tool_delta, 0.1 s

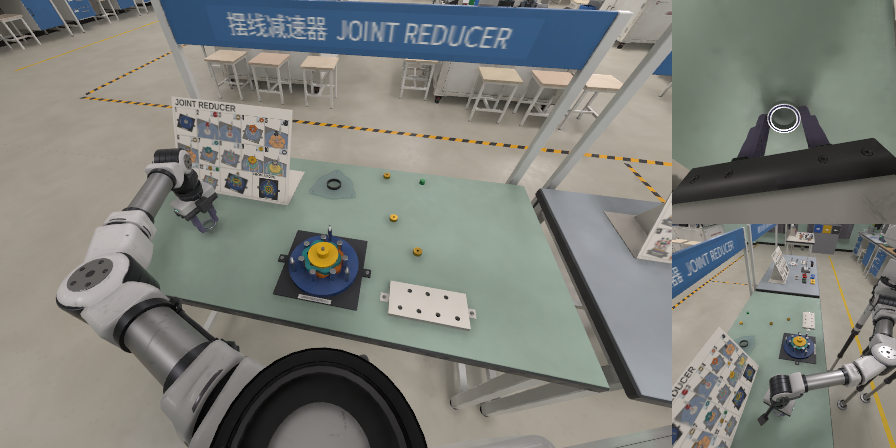R -396 594 527, 0 100 1, 48 -1 88, 43. Base. Head -9 49. Camera 1421, 0 75 66, 100 0 0

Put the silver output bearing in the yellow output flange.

R467506487500500510490
